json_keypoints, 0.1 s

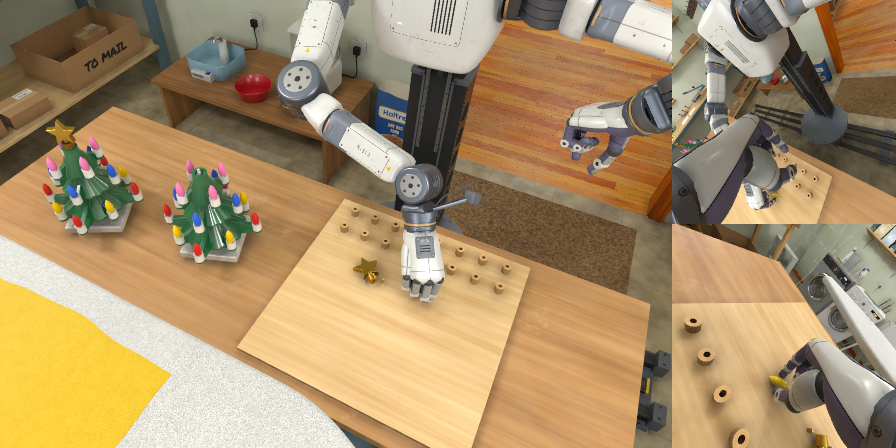R 551 202 23, 1 0 -100, 84 54 1, 6, tips 15 32 124, 15 63 126, 6 43 74, -10 40 66, -22 39 59. L 379 380 303, 0 0 -100, 61 79 0, 10, tips 15 -29 124, 15 -65 125, 6 -43 74, -10 -40 66, -22 -39 60. Base. Camera 1127 301 843, -59 -31 -74, -46 89 0
{"right": {"points": [550.3, 201.2, 143.5, 540.3, 194.9, 23.3, 562.1, 208.7, 23.6], "thumb": [15.1, 32.2, 124.4], "index": [15.1, 62.6, 126.2], "middle": [6.3, 43.5, 74.1], "ring": [-10.1, 40.3, 66.1], "little": [-21.6, 39.2, 59.3]}, "left": {"points": [378.6, 380.4, 423.1, 388.1, 392.2, 303.1, 369.7, 368.2, 303.1], "thumb": [15.3, -28.9, 124.3], "index": [15.3, -65.2, 125.5], "middle": [6.4, -43.2, 73.9], "ring": [-9.8, -40.4, 66.2], "little": [-21.5, -38.8, 59.5]}, "base": [0.0, 0.0, 0.000]}

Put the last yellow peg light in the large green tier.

{"right": {"points": [550.5, 200.4, 141.1, 542.4, 195.2, 21.0, 559.3, 205.8, 21.1], "thumb": [17.0, 53.2, 116.4], "index": [19.1, 38.6, 116.2], "middle": [6.3, 43.5, 71.1], "ring": [-10.1, 40.3, 63.1], "little": [-20.6, 39.2, 57.3]}, "left": {"points": [378.8, 380.3, 422.9, 388.3, 392.1, 303.0, 369.9, 368.2, 302.9], "thumb": [15.4, -28.7, 124.4], "index": [15.1, -64.0, 125.4], "middle": [6.3, -43.5, 73.9], "ring": [-9.8, -40.5, 66.3], "little": [-21.1, -39.3, 59.2]}, "base": [0.0, -0.1, 0.000]}
